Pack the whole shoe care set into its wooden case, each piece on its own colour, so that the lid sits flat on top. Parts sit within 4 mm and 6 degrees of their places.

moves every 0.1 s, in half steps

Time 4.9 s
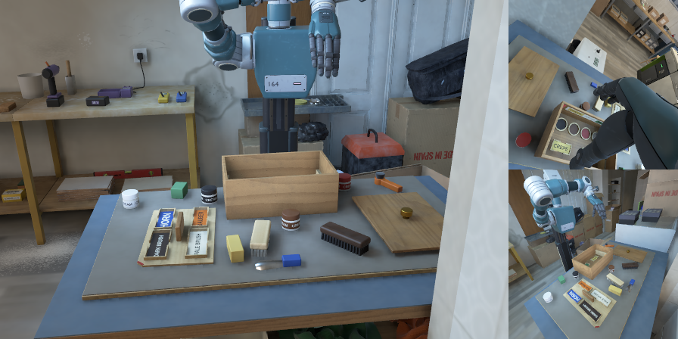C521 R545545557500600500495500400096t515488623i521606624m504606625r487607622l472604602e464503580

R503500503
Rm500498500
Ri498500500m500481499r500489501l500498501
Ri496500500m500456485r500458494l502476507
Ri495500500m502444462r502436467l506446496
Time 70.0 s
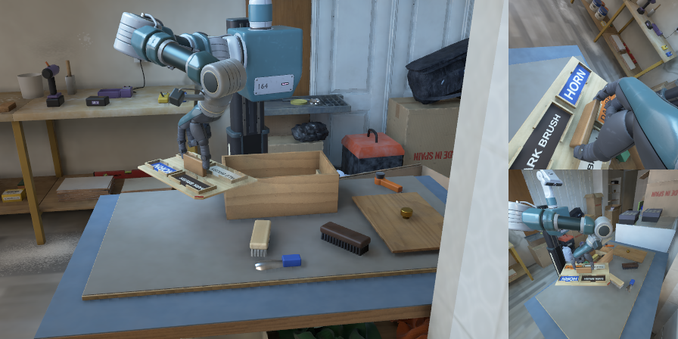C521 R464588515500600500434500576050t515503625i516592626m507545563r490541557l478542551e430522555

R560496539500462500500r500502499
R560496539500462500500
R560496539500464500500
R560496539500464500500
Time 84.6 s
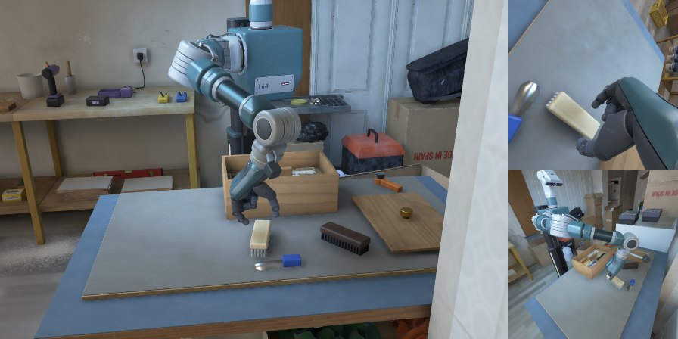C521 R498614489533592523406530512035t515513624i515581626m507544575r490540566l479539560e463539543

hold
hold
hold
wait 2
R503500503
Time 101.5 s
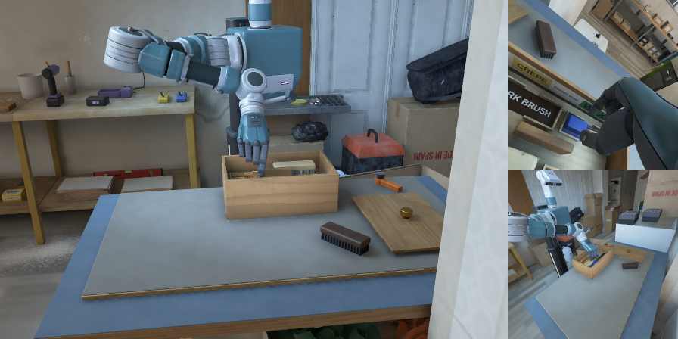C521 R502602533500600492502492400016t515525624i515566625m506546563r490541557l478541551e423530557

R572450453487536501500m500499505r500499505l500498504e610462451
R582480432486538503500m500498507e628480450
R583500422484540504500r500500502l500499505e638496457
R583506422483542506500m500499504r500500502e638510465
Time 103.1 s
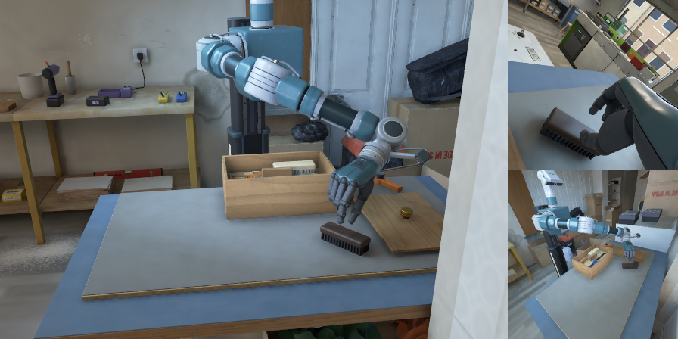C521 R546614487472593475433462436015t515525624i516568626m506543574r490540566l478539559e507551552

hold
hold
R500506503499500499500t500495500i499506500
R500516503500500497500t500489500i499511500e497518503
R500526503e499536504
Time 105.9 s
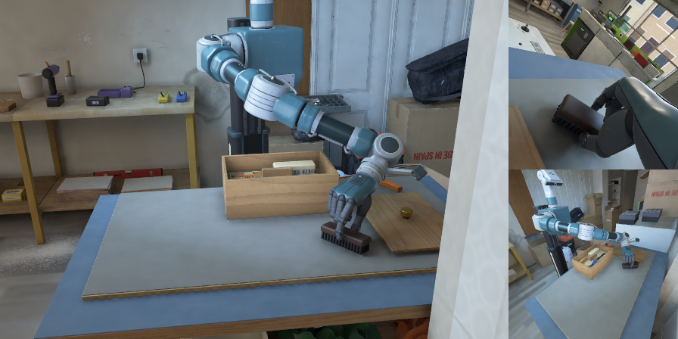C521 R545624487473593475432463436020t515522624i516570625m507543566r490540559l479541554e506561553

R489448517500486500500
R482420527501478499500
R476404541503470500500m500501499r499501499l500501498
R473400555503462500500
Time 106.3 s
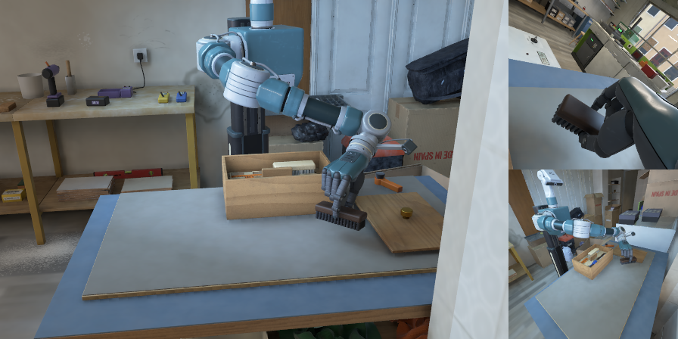C521 R542610492478593472443464426020t515522624i516570625m507544563r490541557l478541552e491549546

R471406569503458500500e404406483
R468420581503456500500m500501500r500502499e408416493
R468434592504454501500
R468450601504454501500
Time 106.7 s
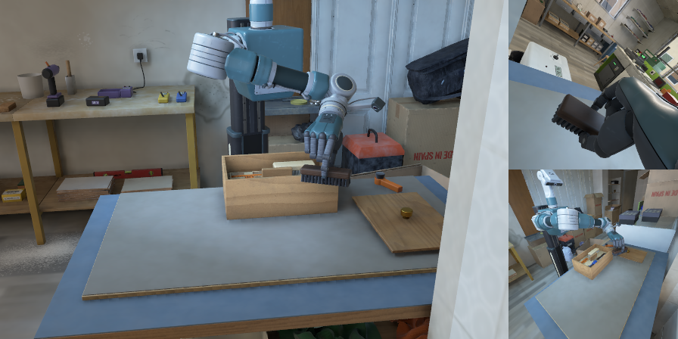C521 R536593507488594468468466412021t515522624i516570625m507545563r490543556l478542551e471533544

R468466606504456501500
R467488610504458501500
R467508610503460503500
R472540588503466503500
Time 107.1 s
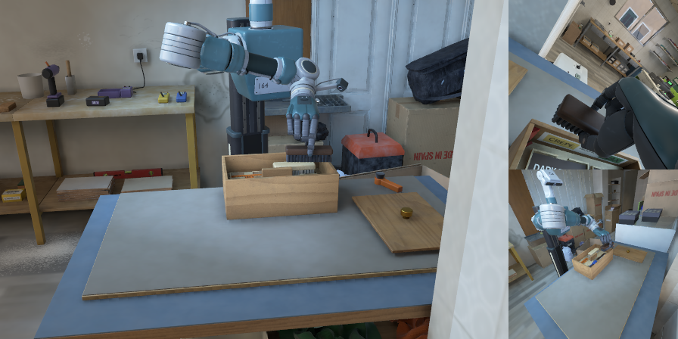C521 R529589529497594467497467406021t515522624i516570625m507545563r490543556l478542550e456528545

R479570558503474500500
R487578527503484500500
R494564509
R500536503
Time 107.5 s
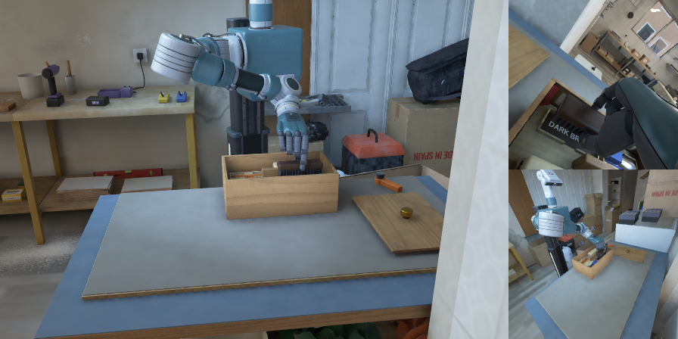C521 R525603536501595468509468406021t515522624i516570625m507545563r490543556l478542550e453535545

Rt503520495
hold
hold
hold
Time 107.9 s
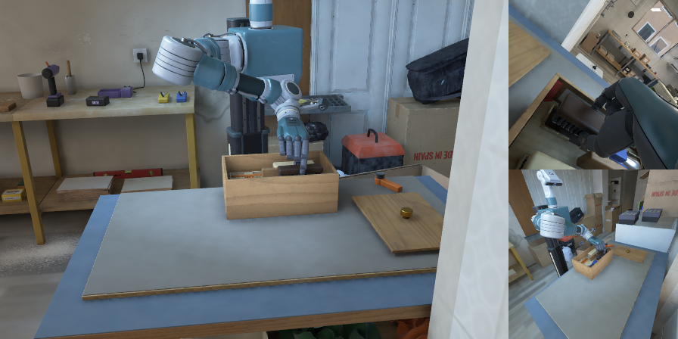C521 R526605537501595468509468406021t516522624i516570625m507545563r490543556l478542550e453536544

R503502500
R503508497
R501510499
R501508501
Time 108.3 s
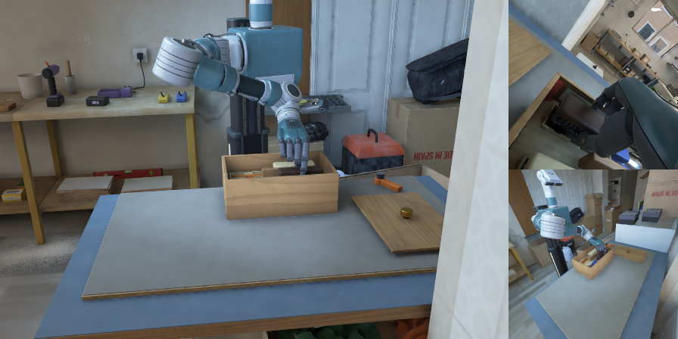C521 R526607536501595468509468406021t516522624i516570625m507545563r490543556l478542550e453537544

R501508504
R501508504
R501508501
R500508500
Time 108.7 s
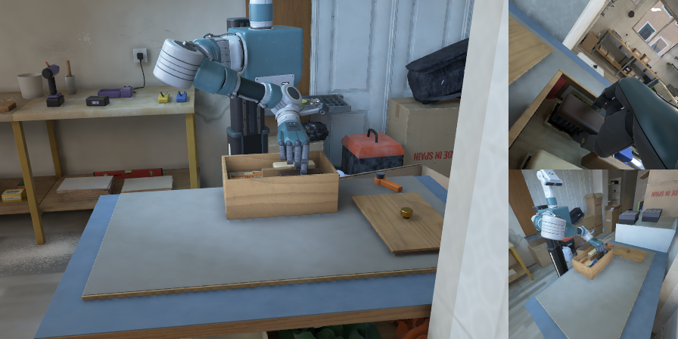C521 R526608536501595468509468406021t516522624i516570625m507545563r490543556l478542550e454538544

R500510500
R501510501
R501508501
R501508501
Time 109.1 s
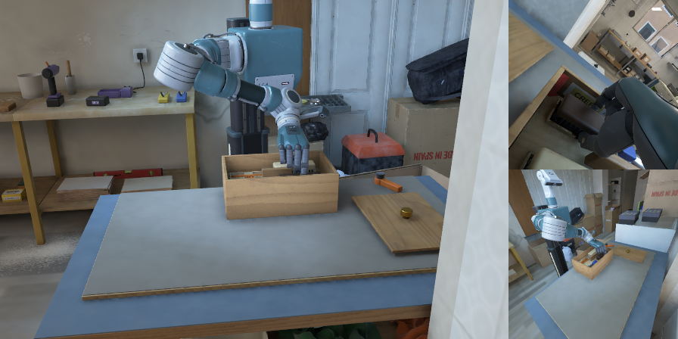C521 R526610535501595468509468406021t516522624i516570625m507545563r490543556l478542550e454539544

hold
R501498501
R501498501
hold
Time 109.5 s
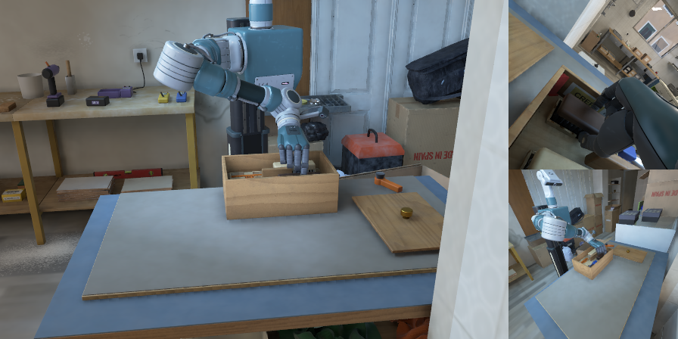C521 R526610535501595469509469405020t516522624i516570625m507545563r490543556l478542550e454539544

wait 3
Rt501515497i501486497
R500502503t500505499i500495499
R500500503t500499500i500501500
Rt500499500
R500498503t500498500i500501500
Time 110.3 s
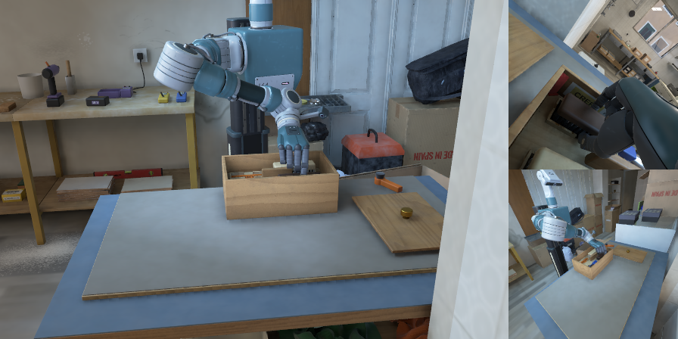C521 R526611535501595468509468406023t516520624i516572625m507545563r490543556l478542550e454539544

R501494504500504500500t500498500i500502500
R504480507500514500500t500498500
R507468510500528500500e540476494
R513456515501542499500e571454497
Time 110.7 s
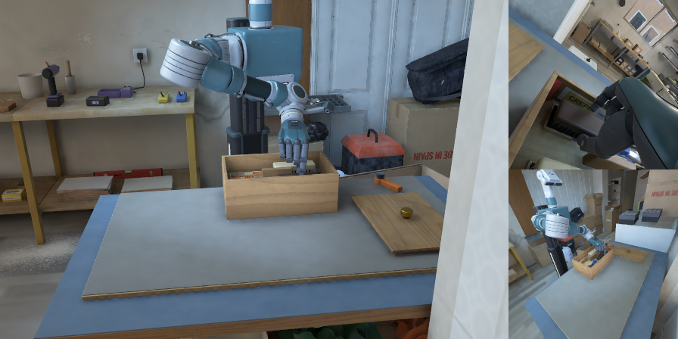C521 R526606536497595469496469405026t516518624i515574625m507545563r490543556l478542550e458538544

R516450518500554497500i500501500m500499504r500499502l500499501e592436504
R521450521500560497500m500498507r500498506l501498505e602428514
R527456521501564499500t499500500i500501500m500498508r500499504l500498504e605434522
R533464521501564499500m500500506r500497505l501498506e603440529
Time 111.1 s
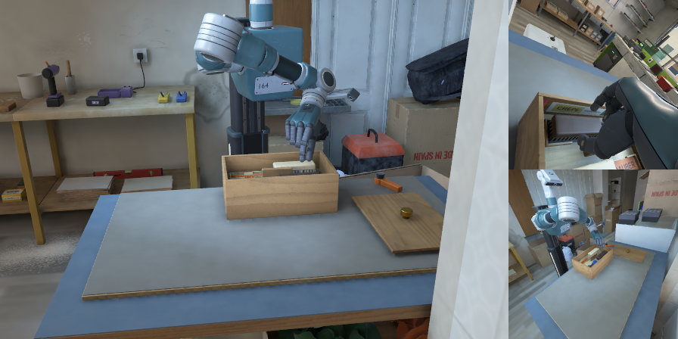C521 R530596540487595473456470416026t516518624i515575625m507543570r490541560l478540554e478524546

R537474522499564499500i500501500m500501504r500498504e598444535
R538482521499562499500m500501503l501500504e596454542
R541490521500562497500r500500502l500500502e589466543
R543496520499562496500r500500502l500500502e571506525
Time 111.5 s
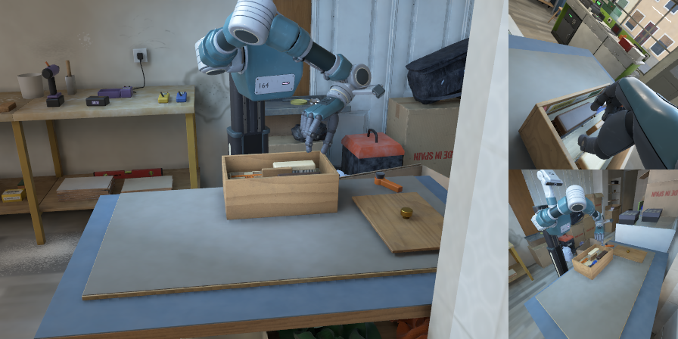C521 R538593545478595480423470444027t515518624i515576625m507544574r490539564l479539559e498514554

R541502518499562496500
R538508515499562496500r500501501e554536514
R537510514497562497500r500501501e558518527
R537510514496562499500e558516529
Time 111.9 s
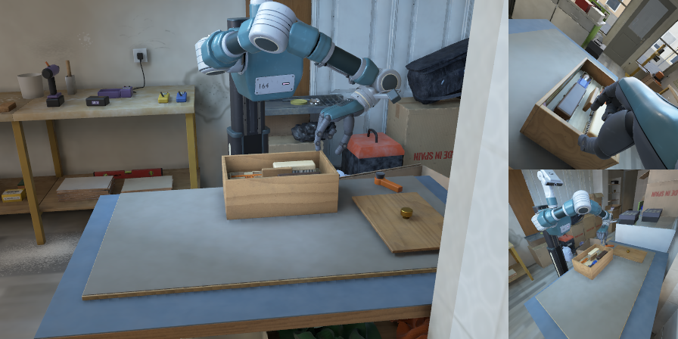C521 R546595548473596489405472484027t515518624i515576625m507544574r490540566l478539560e510520558

R537510514497562497500e552516529
R535512513497562497500e550518529
R534512514496560496500e547518529
R534510514494560497500e544520529
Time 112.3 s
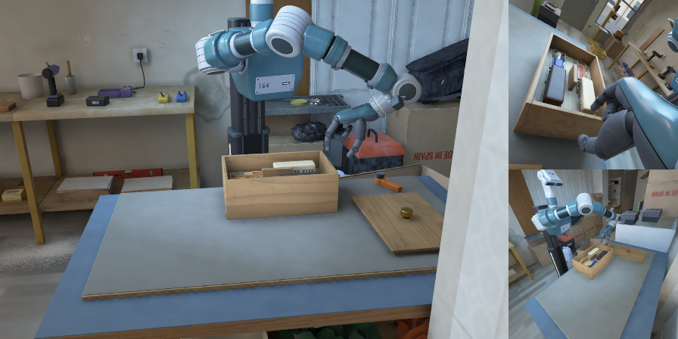C521 R554597551472596499408474528027t515518624i515576625m507544574r490540566l479539560e521523565

R534510514496562499500e543524531
R533510513496562499500e537526528
R531512514496562496500e521528513
R531512517496562496500e507534496
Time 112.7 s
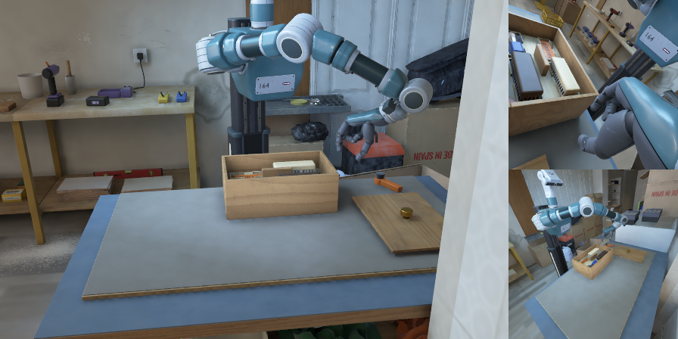C521 R561600553475597507429477566027t515518624i515576625m507544574r490540566l479539560e528528570

R533510515496562499500e497542486
R533510513497562500500e487546476
R533510513497562500500e473542468
R534512514496562501500e466538466
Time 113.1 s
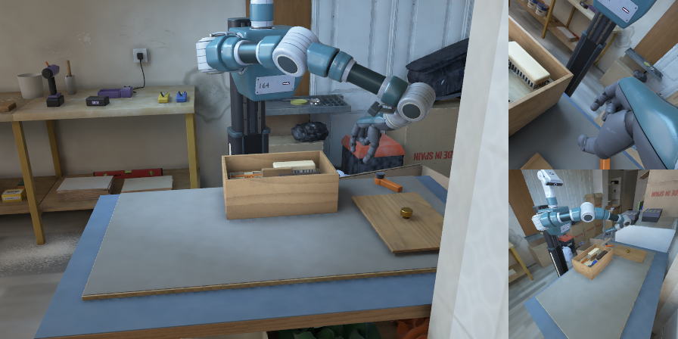C521 R569602556480597515465478591027t515518624i515576625m507544574r490540566l479539560e525535566

R533510515496562501500e460528463
R534510517496562501500e455522463
R534510517496562501500e450520462
R535512515496562501500e446522463
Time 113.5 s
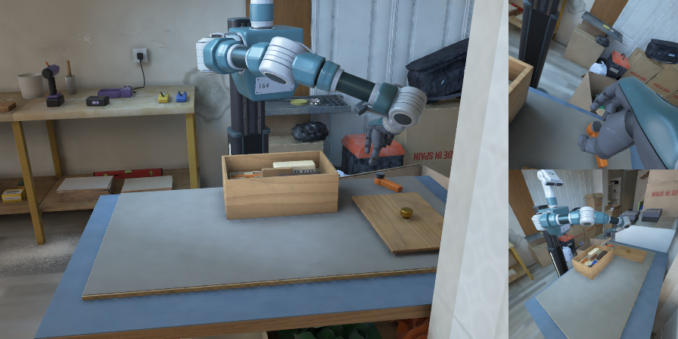C521 R576605559486597520509481598027t515518624i515576625m507544574r490540566l479539560e516540558

R535514515496564501500e442528462
R537518517497562500500e443532466
R537522517499562501500e449528472
R537526514497562503500e457516480
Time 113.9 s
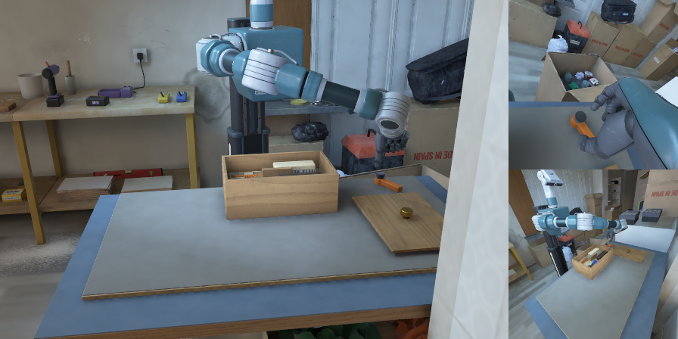C521 R584609562493597523551483584027t515518624i515576625m507544574r490540566l479539560e505545551

R535534515497562503500
R530538513499558501500
R523544511499554501500
R516540507499544501500
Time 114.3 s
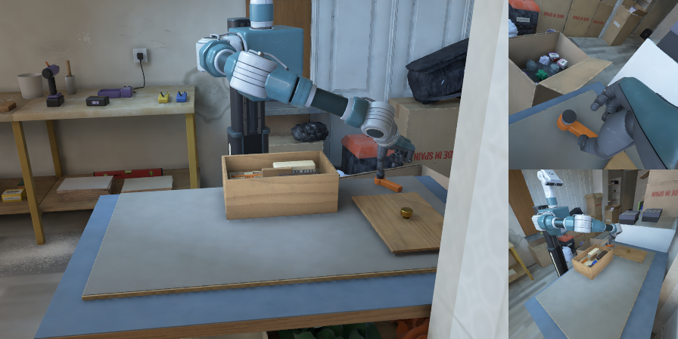C521 R590617564501597524581485557027t515518624i515576625m507544574r490540566l479539560e498546548

R510532504499532501500
R504518501497516500500
hold
hold
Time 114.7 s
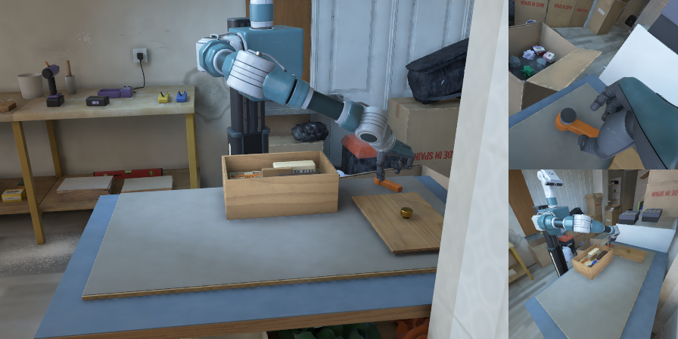C521 R591620564503597522586486549027t515518624i515576625m507544574r490540566l479539560e496546548

R500500503500500500500
R500502503t500502500i500498500
R499512501501500499500t500505500i500496500
R499522501500500497500i500496500
R497526503500500497500t500504500i500496500
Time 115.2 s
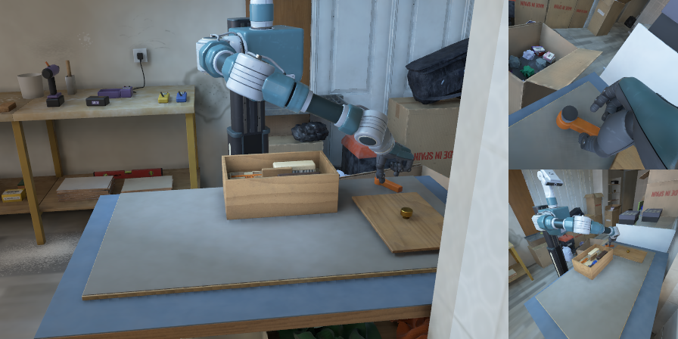C521 R591623563504597523586485548022t515522624i515573625m507544574r490540566l479539560e496548547

R499524504t500504500i500496500
R500516503i500496500
R500510503t500504500i500496500
Rt500504500i500496500
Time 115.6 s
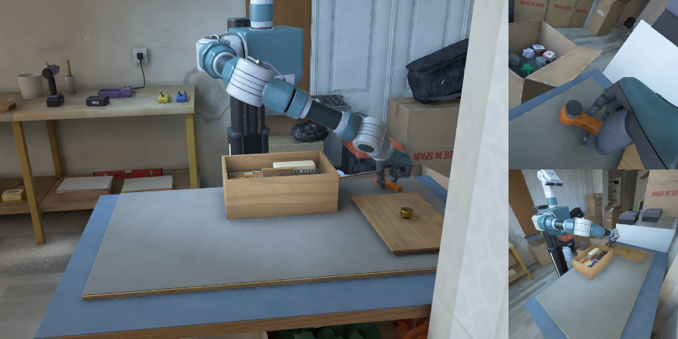C521 R591627564505597523586485549016t515526624i516568625m507544574r490540566l479539560e496551548

Ri500496500
Rt500504500i500496500
Rt500504500i500495500
Rt500504500i500495500
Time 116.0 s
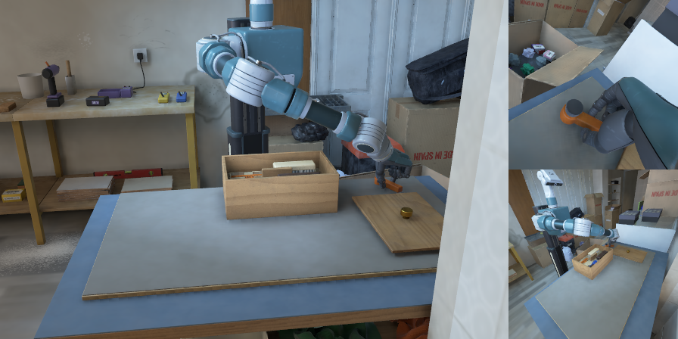C521 R591627564504597523586485549010t516529624i516564625m507544574r490540566l479539560e496551548

Rt499504500i500495500
Rt499502500
Rt500505498i501495498r500500499l500500499
Rt501511497i502490497m500500497r500500497l501500497
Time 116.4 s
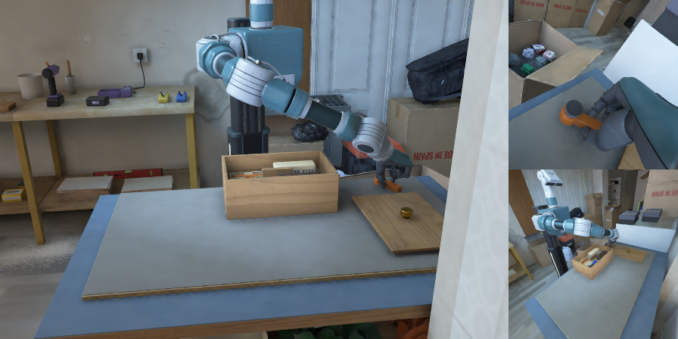C521 R591627564504597523586485549007t515530625i516561626m507544574r490540566l478539560e496551548

Rt501515495i502486495
R501500501m500500497r500500497
Ri502486495m500500497r500500497l501500497
R497486506t501514496m500500497
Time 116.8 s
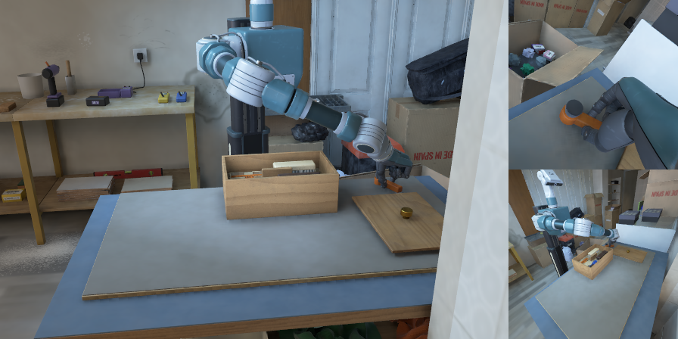C521 R591627564504597523586485548005t515532624i516560625m507544571r490540562l479539556e496551548

R490462510m500500497r500500497
R473432513m500500497r500500497l500500498
R455408517t501512496i502489496m500500497l500500498
R432400514t501508498i501493498m500500497r500501497l500501498
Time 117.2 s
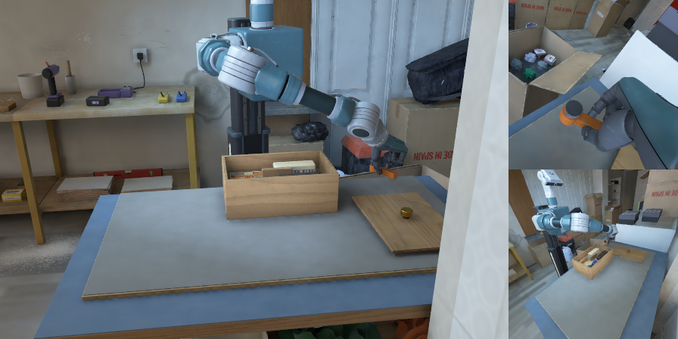C521 R587617565505597523586485548005t515532624i516560625m507544567r490540559l479539554e489540546

R415406509t501509498i501491498m500500497
R402422502501494501500t501511497i501490497m500500497l500501499
R393440498501484504500t502512497i502488496m500501498r499501499l500501499
R388456493501472504500t502514496i502487495
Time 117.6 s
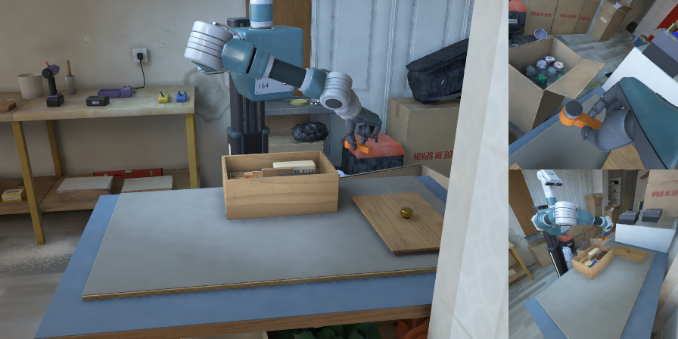C521 R566597566503597523584485552006t515531624i516560625m507545563r490541557l479540552e470527545

R390468489500460503500t502515495i502487495r499501499l500501499
R390480486500452503500r500502499l500501499
R394488485499450504500
R395494484499448504500
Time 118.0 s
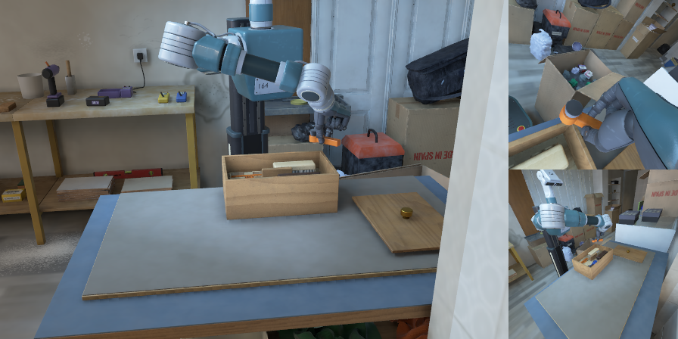C521 R543592563495597522564486575006t516532624i516560625m507545563r490543556l478542551e456528545

R397496485499446504500
R397500485501446504500
R397500485500446503500
R394506482499448504500e469498509
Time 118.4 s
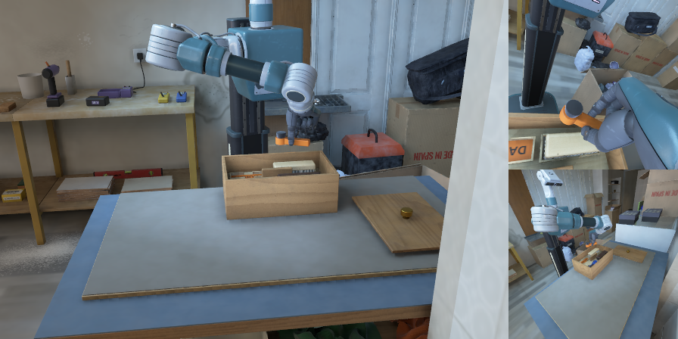C521 R521592559487598518532487594006t516532624i516560625m507545563r490543556l478542551e448529547

R394512482499448504500
R400524485500452503500
R409542486499458501500
R432554489499470501500
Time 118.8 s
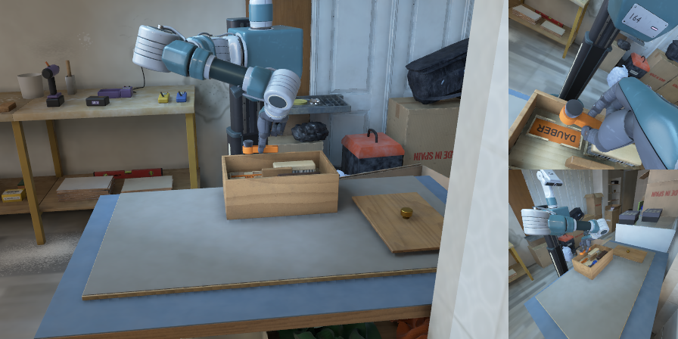C521 R500597556481598511500489599006t516532624i516560625m507545563r490543556l478542551e440530549

R460556495500480503500
R486544500500490503500
R499522501t501509497i502490497
Rt501506499i501494499
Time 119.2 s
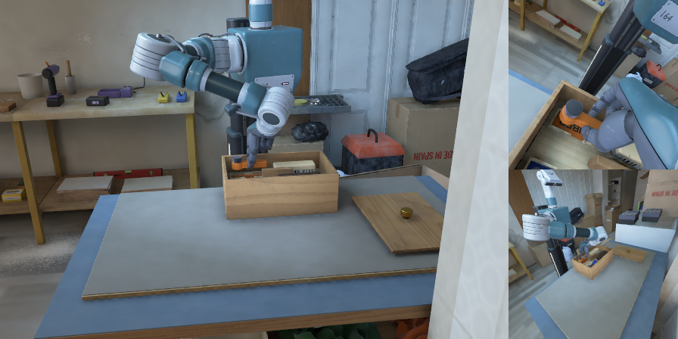C521 R494606554479597509491489599006t515532624i516560625m507545563r490543556l478542551e439534548

R500498503m500499501r500500501l500500501
hold
R500500503
R500506503
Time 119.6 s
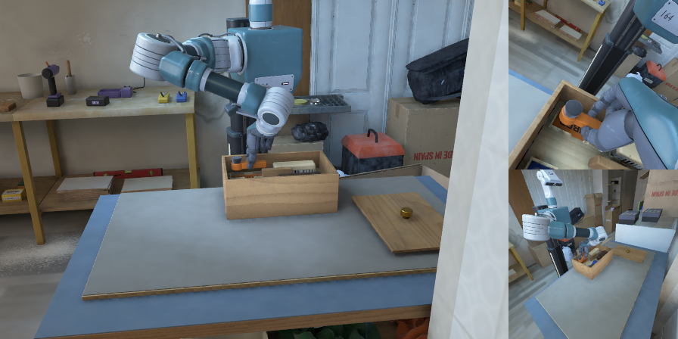C521 R494605554479597509491489599006t516531625i516560626m507544564r490543557l478542552e439534548

R499510504
R499510504m500500501r500499501l501499501
R500510503
R501510501
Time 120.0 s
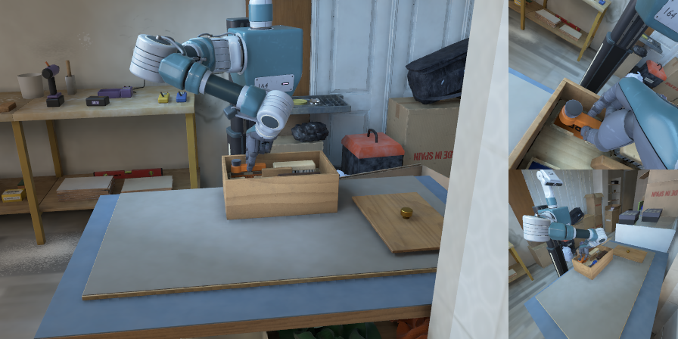C521 R493608555479597509491489599006t516531625i516560626m507544564r490542558l478541552e439535548

R501510501
R500508503
R500508503
R500510503
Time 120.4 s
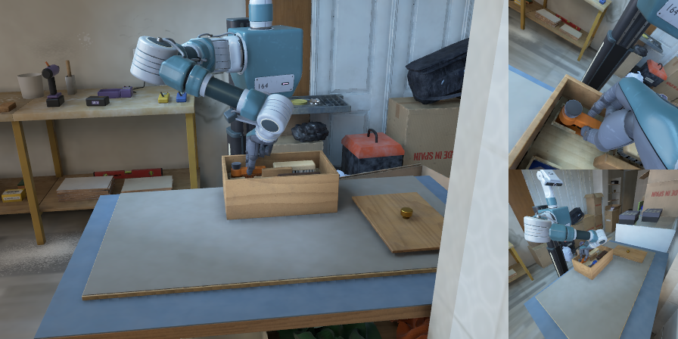C521 R493610554479597509491489599006t516531625i516560626m507544565r490542558l479541553e439536548

R501510501
R503510503
R503508503
R500510503
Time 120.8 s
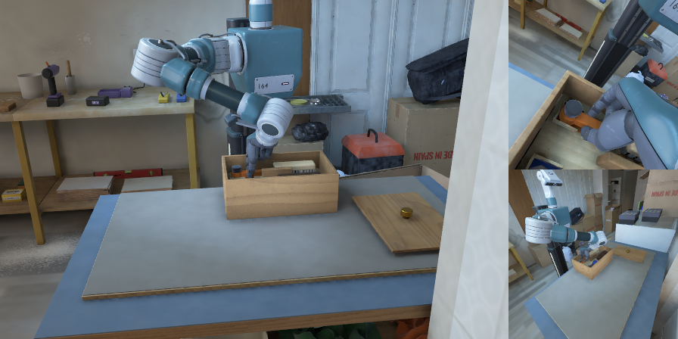C521 R493612554479597509491489599006t516531625i516560626m507544565r490542558l479541553e440537548

R500508503
R500500503i501493497
Rt500508498i501491497r500501499
Rm500501499l500501499
Rr500501498
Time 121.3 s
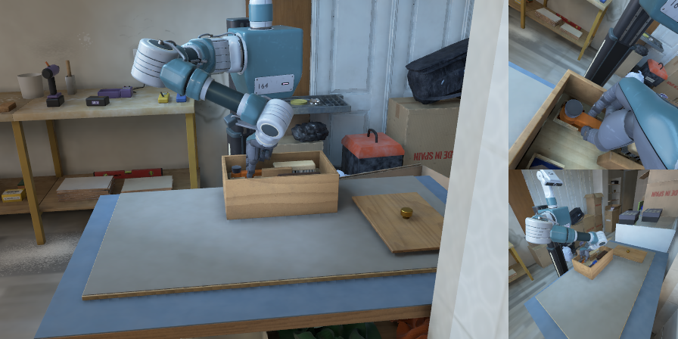C521 R493612554479597509491489599006t516532624i516560625m507545564r490543557l478541552e440538548

Rm500501498
hold
Rt501508498
Rt500504499i500496499
Rt500499500i500501500m500500501
hold
Rt500498500i500502500
R501498501t500497500i500502500
R503496500t500496500i500503500
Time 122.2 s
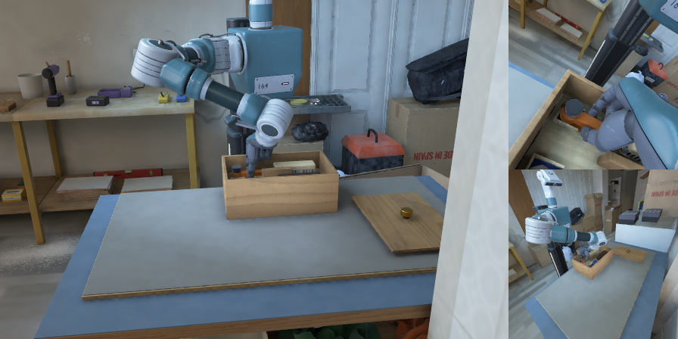C521 R493612554479597509491489599009t516530624i515563626m507546564r490543556l478542551e440538548

R503480500t500495500i500503500
R503456503t500498500m500498503r500498504l501498502
R501430504m499499503r500499503l500499503
R503410503t500501500m499499507r500498507l500498506
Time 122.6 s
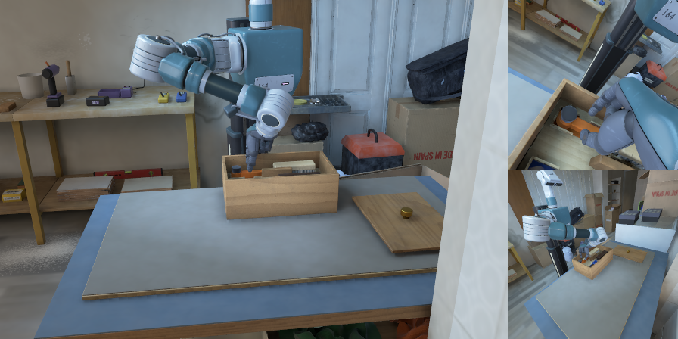C521 R494604554479597509491489599014t515526624i515566626m507544566r490541559l479540553e438534549

R503412503m499500505
R503428503r500500504l500500503
R501456504m500500502r500500502l501500502
R503480503m500500502r500500502
